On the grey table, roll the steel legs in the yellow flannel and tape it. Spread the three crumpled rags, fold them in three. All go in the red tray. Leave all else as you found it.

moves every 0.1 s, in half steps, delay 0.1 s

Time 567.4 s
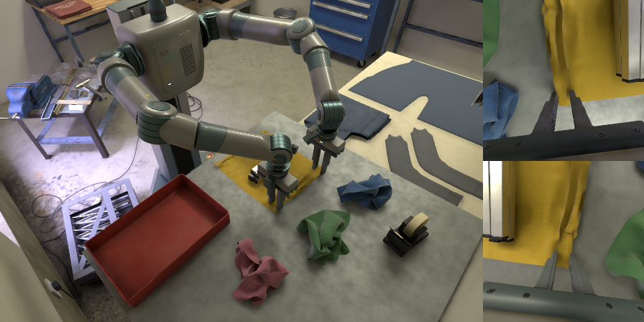C547 R515723401500600501567501426026e433634411 L558723439500600500432500574026e544631520

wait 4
R499498504
hold
hold
hold
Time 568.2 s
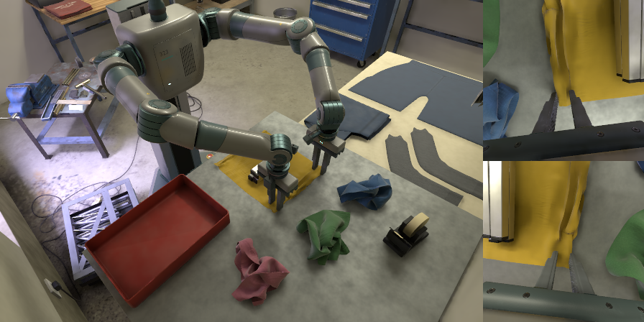C547 R515723401500600500567500426026e433633412 L558723438500600500432500574026e544631520

hold
R499500502 L497500503
R497504503 L496504505
R497506503 L495504506
R497508503
hold
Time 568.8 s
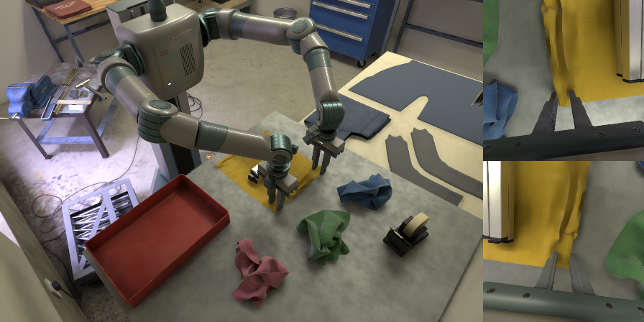C547 R515724402500600501567501426026e433634412 L558724439500600500432500574026e544631520

R497506500 L497500503
hold
L499502502
R497504503500500500496 L499502502500500500495
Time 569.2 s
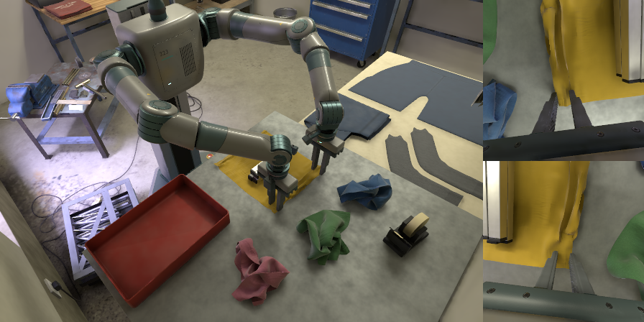C547 R515725402500600500567500426026e433634412 L557724439500600500432500574026e545632520

R495504503 L496502502
R493504505500500500496 L495502503500500500490
R492504507 L493502505
R492502507500500500496 L494502508500500500497
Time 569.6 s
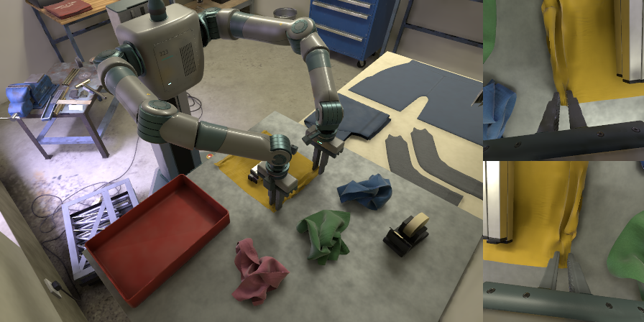C547 R515725402500600500567500426018e433634412 L557725439500600500432500574016e545632520

L494502508
R493504505502500501496 L494502508500500500497
R493504505
R492504507502500501497 L495502506502500501497
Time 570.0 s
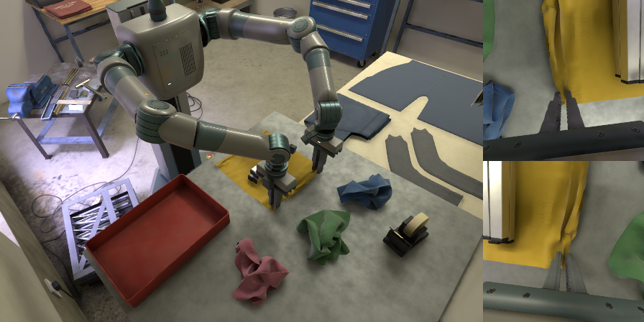C547 R514725402500600500567500426011e432634411 L557725440500600499432500574011e545631521

R492504507 L494504508
R492504507500500500497 L494504508502500501497
L494504508
R493504505 L494504508
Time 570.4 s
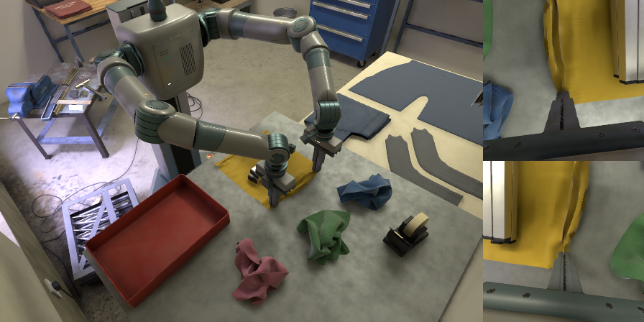C547 R514725403500600500567500426002e432633411 L556725440500600500432500574002e545631522

R493504505
R493504505 L495504506
hold
hold
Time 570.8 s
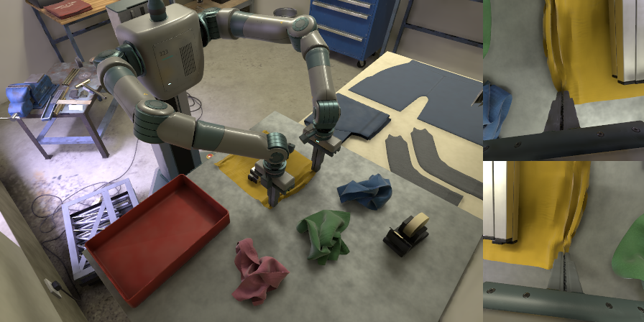C547 R513725404500600500567500426002e431633410 L555725441500600500432500574002e546631522

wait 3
R496496505 L496496505
R496488505 L495488506
R495474506 L494474508
R495460506 L492462509
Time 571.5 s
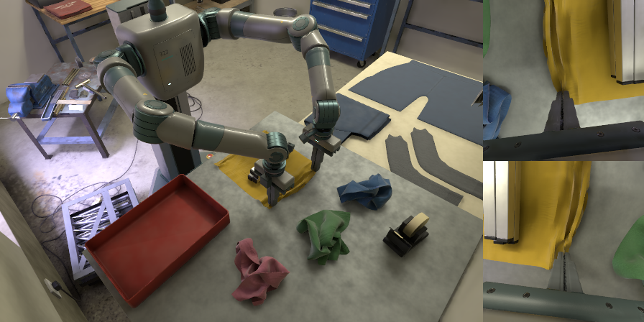C547 R513724404500600500567500426002e431633410 L555724441500600500432500574002e546630522

R494452508 L491454511500502497500
R491452508 L488452511
R487456513 L486456514
R484458513 L485458516
